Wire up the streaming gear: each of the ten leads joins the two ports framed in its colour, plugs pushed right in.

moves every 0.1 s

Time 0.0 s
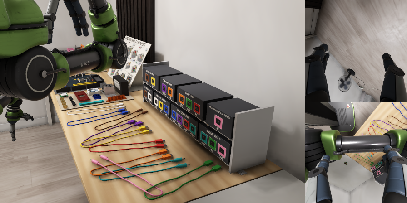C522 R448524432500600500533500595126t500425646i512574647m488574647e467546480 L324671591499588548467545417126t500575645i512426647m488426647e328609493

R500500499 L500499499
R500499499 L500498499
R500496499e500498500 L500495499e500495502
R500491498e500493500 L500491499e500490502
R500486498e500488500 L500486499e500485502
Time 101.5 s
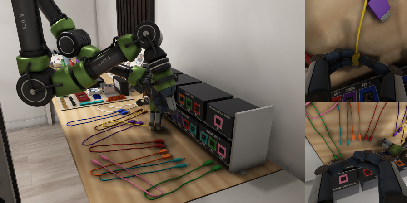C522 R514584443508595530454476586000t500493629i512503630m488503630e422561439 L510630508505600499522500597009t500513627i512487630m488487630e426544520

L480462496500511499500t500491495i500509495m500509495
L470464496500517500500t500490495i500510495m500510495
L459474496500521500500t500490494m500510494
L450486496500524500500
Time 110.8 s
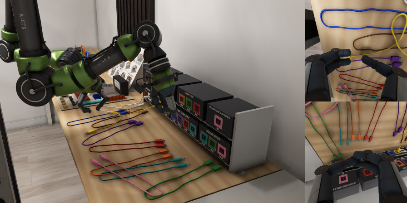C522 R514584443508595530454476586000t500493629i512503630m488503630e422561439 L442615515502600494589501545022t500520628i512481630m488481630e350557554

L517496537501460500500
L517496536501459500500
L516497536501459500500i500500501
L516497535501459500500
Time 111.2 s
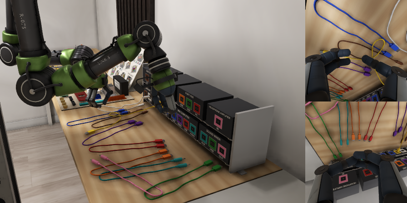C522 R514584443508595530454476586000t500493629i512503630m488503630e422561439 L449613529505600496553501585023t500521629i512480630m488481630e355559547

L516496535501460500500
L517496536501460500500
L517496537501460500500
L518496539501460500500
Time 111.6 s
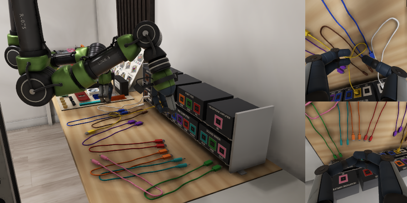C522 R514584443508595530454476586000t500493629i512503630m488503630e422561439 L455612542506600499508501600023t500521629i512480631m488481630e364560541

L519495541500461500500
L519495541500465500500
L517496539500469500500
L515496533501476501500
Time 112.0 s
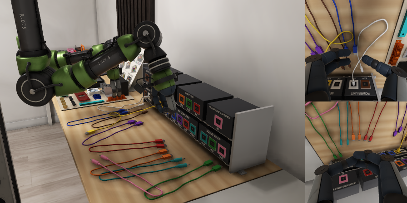C522 R514584443508595530454476586000t500493629i512503630m488503630e422561439 L461611556506600500467502594023t500521629i512480631m488481630e376561539

L512497527501483501500
L507497517501490500500
hold
L500499502
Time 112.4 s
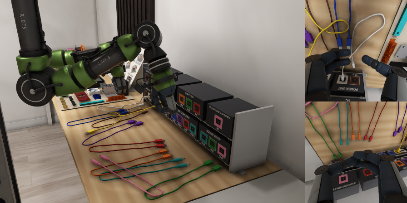C522 R514584443508595530454476586000t500493629i512503630m488503630e422561439 L464610561505600502456501590023t500521629i512480631m488481630e383561539

hold
hold
hold
B500499500
B500491500
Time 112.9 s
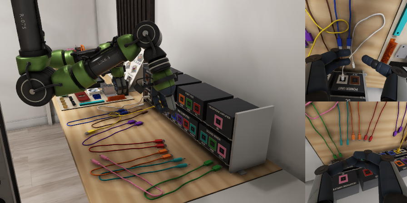C522 R514584443508595530454476586000t500493629i512503630m488503630e422561439 L464610561505600502456501590023t500521629i512480631m488481630e383561539

B500477500
B500465501
B500463501
B500472500
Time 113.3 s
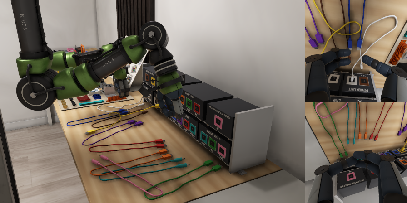C522 R519584432508595530454476586000t500493629i512503630m488503630e427561428 L469610550505600502456501590023t500521629i512480631m488481630e388561528

hold
hold
hold
hold
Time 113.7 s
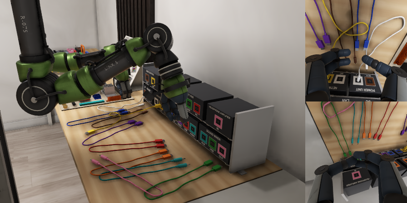C522 R521584429508595531454476586000t500493629i512503630m488503630e428561425 L471610547505600502456500590023t500521629i512480631m488481630e389561525

hold
hold
hold
hold
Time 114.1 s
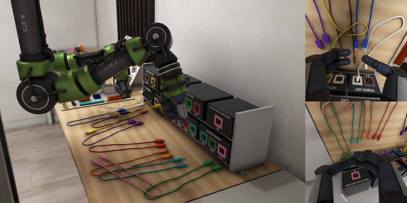C522 R520584429508595531454476586000t500493629i512503630m488503630e428561425 L471610547505600502456500590023t500521629i512480631m488481630e389561526

hold
hold
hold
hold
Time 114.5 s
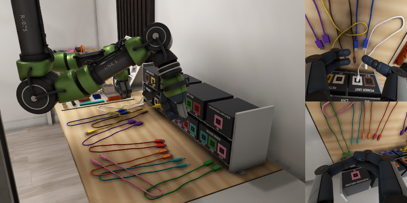C522 R520584430508595530454476586000t500493629i512503630m488503630e429561425 L470610548505600502456501590023t500521629i512480631m488481630e389561525

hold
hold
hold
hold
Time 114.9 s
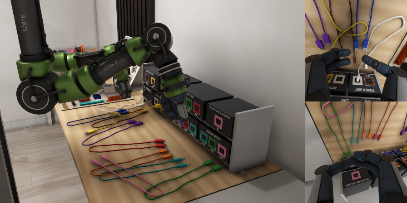C522 R520584430508595530454476586000t500493629i512503630m488503630e429561425 L470610548505600502456500590023t500521629i512480631m488481630e389561525

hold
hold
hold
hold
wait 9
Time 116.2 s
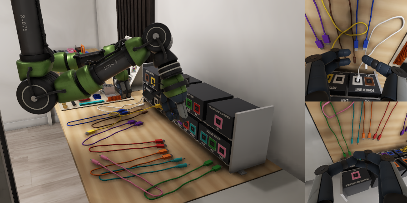C522 R520584430508595530454476586000t500493629i512503630m488503630e429561425 L470610548505600502456500590023t500521629i512480631m488481630e389561525

L499505500t500502501i500498500m500497501
L499511499500499500500
L499519499500498500500
L499524499500496500500t500501500m500499500
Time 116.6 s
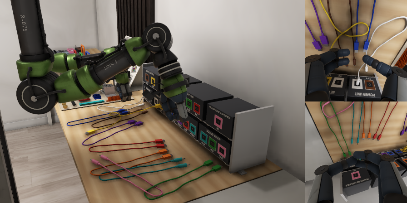C522 R520584430508595530454476586000t500493629i512503630m488503630e429561425 L470615547505600502454500589027t500523630i512478631m488478631e389561525

L499529499500496500500
L499531499500496500500
L499531500500497500500
L499529500500497500500
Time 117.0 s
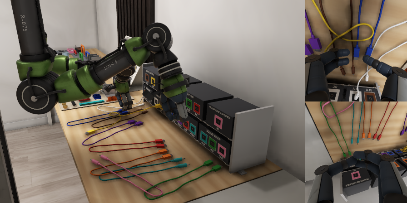C522 R520584430508595530454476586000t500493629i512503630m488503630e429561425 L470624547505600502451500587028t500523630i512478631m488478631e390561525

L499525500
L499520500
L499513500
L499510500
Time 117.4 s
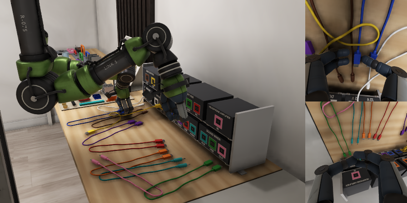C522 R520584429508595530454476586000t500493629i512503630m488503630e429561425 L471631547505600503449500586025t500520628i512478631m488478631e392561526

hold
Lt500504502
L498503501
Lt500504503
Lt500505503i500499501
hold
Lt500506503
Lt500502503i500501501m500503500
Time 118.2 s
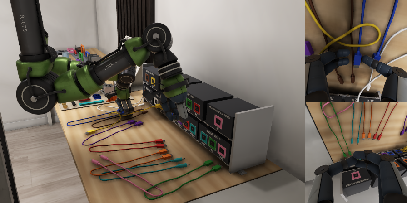C522 R520584430508595530454476586000t500493629i512503630m488503630e429561425 L471632547504600503449500586026t500521628i512479630m488478631e392561526

Lt500497502i500504501m500505500
L498502501m500505500
L498502501t500496501i500505500m500505500
Lt500496501i500505500m500505500
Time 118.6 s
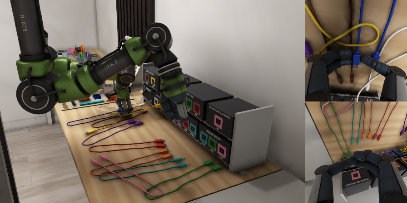C522 R520584430508595530454476586000t500493629i512503630m488503630e429561425 L470632548504600503449500586017t500518629i512483631m488484631e392561526

L499501499t500496501i500505500m500505500
L499501499t500498501i500505500m500505500
Lt500502501i500505500m500506500
Li500506499m500506499
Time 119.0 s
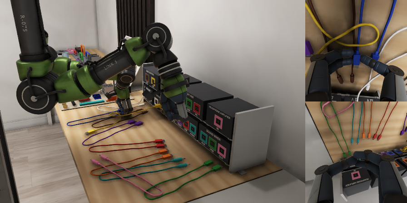C522 R520584430508595530454476586000t500493629i512503630m488503630e429561425 L471632547505600503449500586013t500516629i512486631m488487632e392561526

Li500506499m500507498
Li500506499m500502498
Li500506499
Li500506499
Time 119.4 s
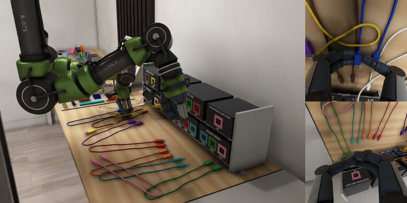C522 R520584429508595530454476586000t500493629i512503630m488503630e429561425 L471632547505600503449500586012t500518629i512489632m488488631e392561526

Lt500496498i500504497m500505497
Lt500491495i500508495m500509495
Lt500486491i500511493m500513493
hold
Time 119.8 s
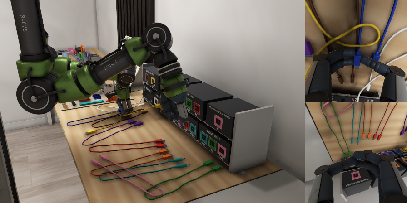C522 R520584430508595530454476586000t500493629i512503630m488503630e429561425 L471632547505600502449500586009t500516627i512489631m488489631e392561526

hold
Lt500489495
hold
hold
L498495500
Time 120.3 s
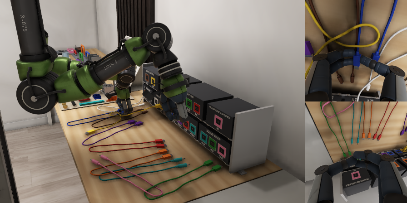C522 R520584430508595530454476586000t500493629i512503630m488503630e429561425 L471632547505600502449500586009t500515626i512489631m488489631e392561526

L498487500
L498474498t500491497i500511494m500511494
L497461496500501499500t500494498i500509495m500509495
L496450493500503498500
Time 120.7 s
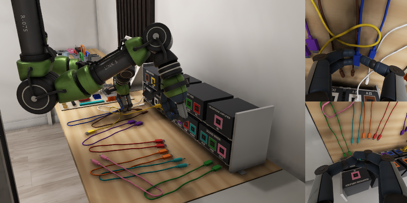C522 R520584430508595530454476586000t500493629i512503630m488503630e429561425 L470627547505600502449500586009t500515626i512489632m488489632e390561525

L495442491500505495500t500493497
L495438489501508492500t500492496i500510494m500510494
L496439485503511488500t500490495i500511493m500511493
L501444477503513487500t500489494i500512492m500512492
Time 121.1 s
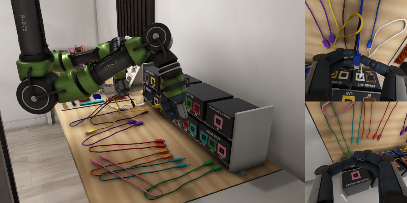C522 R520584430508595530454476586000t500493629i512503630m488503630e429561425 L469607544512599503456503590009t500515627i512489632m488489632e384561525

L508451467503513486500
L517463458501512487500
L524475451500510488500
L530488449497508491500
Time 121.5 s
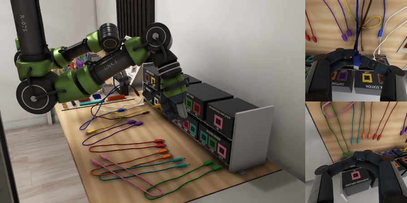C522 R520584430508595530454476586000t500493629i512503630m488503630e429561425 L475590530529596503471506596008t500515626i512489631m488489632e382561525

L534499449495506495500
L538512455494502499500
L541523462494499504500
L543533471494495508500
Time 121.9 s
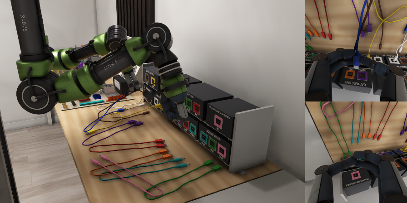C522 R520584430508595530454476586000t500493629i512503630m488503630e429561425 L488593514532595496475512596008t500515626i512489631m488489632e394560522

L543540477495493512500
L543543482497491515500
L542543484499490516500
L539539488501492513500
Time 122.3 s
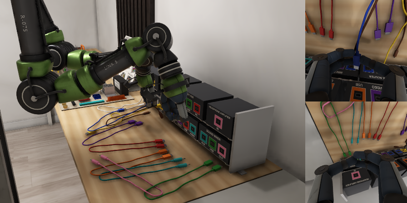C522 R520584430508595530454476586000t500493629i512503630m488503630e429561425 L501606507519598495466512593008t500515626i512489631m488489632e417554516

L534534493501494509500
L527526499501497505500
L521518503
L512510504
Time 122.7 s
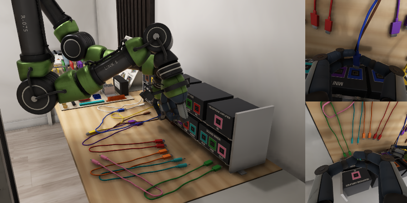C522 R520584429508595530454476586000t500493629i512503630m488503630e428561425 L514618505508600497458506591008t500515626i512489631m488489632e434545512

hold
Lt500491496i500511493m500511493
Lt500494498i500509495m500509495
hold
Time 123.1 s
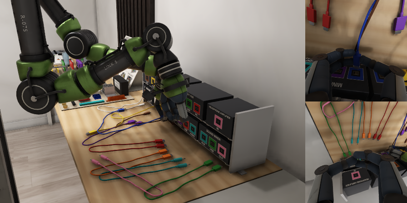C522 R520584430508595530454476586000t500493629i512503630m488503630e428561425 L515619506508600497458506591009t500515626i512489631m488489632e436543512

hold
Lt500493497
hold
hold
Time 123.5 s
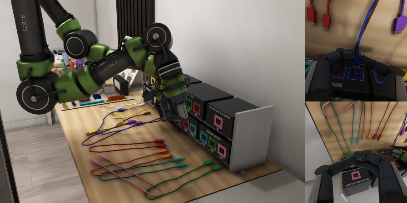C522 R520584430508595530454476586000t500493629i512503630m488503630e428561425 L515619506508600497459506591009t500515627i512489632m488489632e436543512

hold
hold
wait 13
L499499501497500499500
L499499501494501498500
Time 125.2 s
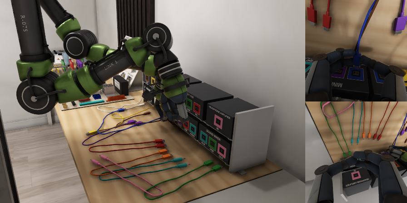C522 R520584430508595530454476586000t500493629i512503630m488503630e428561425 L515619506509600495459508591009t500515627i512489632m488489632e436544512

L498498501490501497500
L497498502489502496500
L497498502489501496500
L497498501491501496500
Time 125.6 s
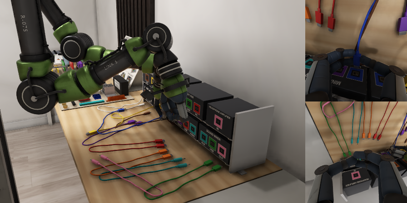C522 R520584430508595530454476586000t500493629i512503630m488503630e428561425 L515619506513598483461521590009t500515627i512489632m488489632e431547515

hold
hold
hold
hold
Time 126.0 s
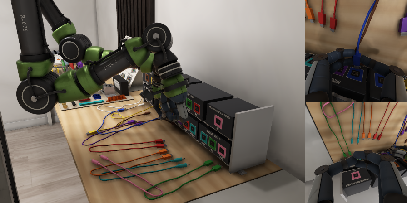C522 R520584430508595530454476586000t500493629i512503630m488503630e428561425 L515619506514597480461524589009t500515627i512489632m488489632e429548517

hold
L502499501501501501500
L505499502503501501500
L507498503503501501500
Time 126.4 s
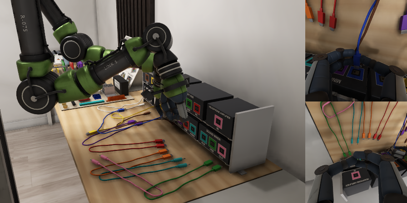C522 R520584430508595530454476586000t500493629i512503630m488503630e428561425 L516619506513597481462522590009t500515627i512489632m488489632e431547516

L507499504503501501500
L507499504
L506499504
L505499504
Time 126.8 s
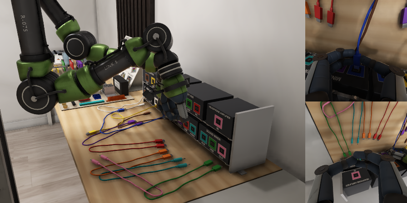C522 R520584430508595530454476586000t500493629i512503630m488503630e428561425 L519619507512598483462520590009t500515627i512489632m488489632e434545516

L505499503
L505499503
L505499503
hold
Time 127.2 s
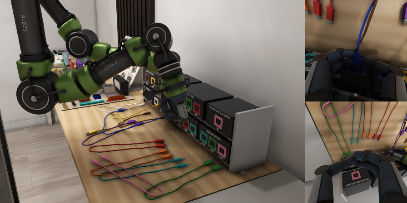C522 R520584430508595530454476586000t500493629i512503630m488503630e428561425 L520619508512598483462520590009t500515627i512489632m488490632e436544516

Lt500492496i500510494m500509494
Lt500490495i500511493m500510493
Lt500489494i500512493m500511493
Lm500512493
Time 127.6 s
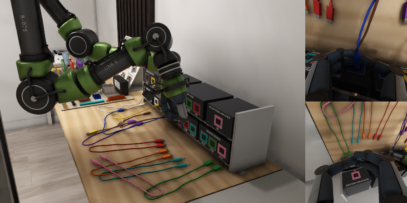C522 R520584430508595530454476586000t500493629i512503630m488503630e428561425 L521619508512598483462520590009t500515627i512489631m488490631e437543516

Li500512493
Lt500486492i500514491m500514491
L502498502t500480485i500520487m500519487
L504498503t500479484i500520486m500520486
L506498504
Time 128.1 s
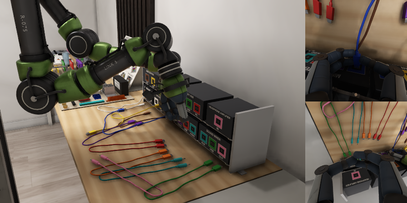C522 R520584430508595530454476586000t500493629i512503630m488503630e428561425 L521619508512598483462520590007t500514626i512489631m488490631e437543516

L507497505t500480486
L509497506
L510496506
L512495507
